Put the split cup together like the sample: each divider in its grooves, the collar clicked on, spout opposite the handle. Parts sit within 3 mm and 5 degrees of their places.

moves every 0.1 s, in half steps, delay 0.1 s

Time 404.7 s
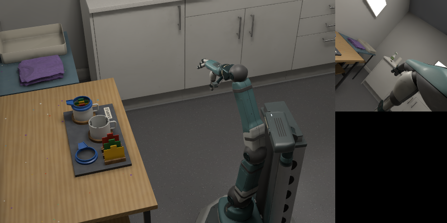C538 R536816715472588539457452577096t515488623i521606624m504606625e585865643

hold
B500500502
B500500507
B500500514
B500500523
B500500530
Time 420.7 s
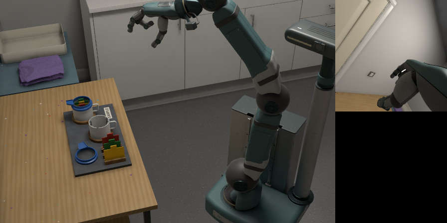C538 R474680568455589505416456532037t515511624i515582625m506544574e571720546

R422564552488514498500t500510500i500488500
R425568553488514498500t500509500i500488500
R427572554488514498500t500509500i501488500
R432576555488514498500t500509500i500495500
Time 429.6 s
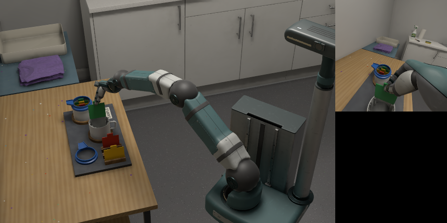C538 R416824684452587491481500598000t515540625i516555626m506545564e509754600

R501502497506498504500
R502506499503500503500
R500510500
R500512500
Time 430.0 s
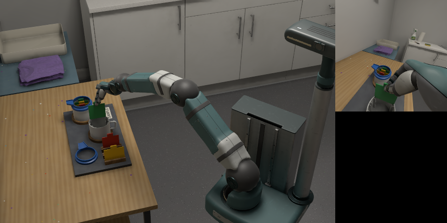C538 R416825683450586493480496598000t515540625i516555626m506545564e509753600

R500514500
R500514500
R500512500
hold
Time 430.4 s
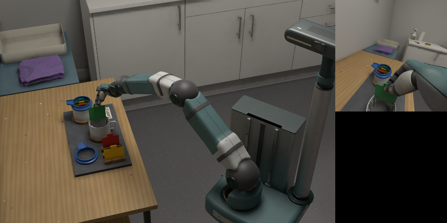C538 R416828683450586493480496598000t515540625i516555626m506545564e509754600

hold
hold
R500512500501498497500
R499526498
R497542499
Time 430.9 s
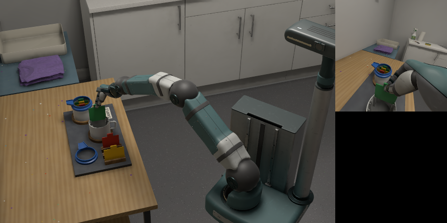C538 R416830683451587493479496598000t515540625i516555626m506545564e508756601

R499550498
R500554500
R500552500
R500544500
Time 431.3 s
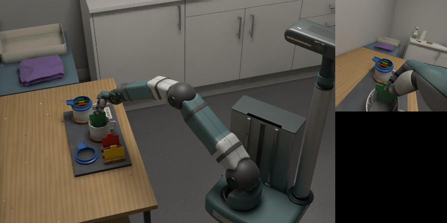C538 R416839683451587493479496598000t515540625i516555626m506545564e506759602

R500530500
R500516500
hold
R502502499
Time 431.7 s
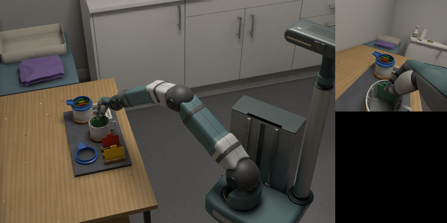C538 R416845683451587493479496598000t515540625i516555626m506545564e505762603

hold
Rt501506498i501494498
Rt500502499i500498499
R501502497t500499500i500501500
Rt500497500i500503500
R500496496t500495500i500505500
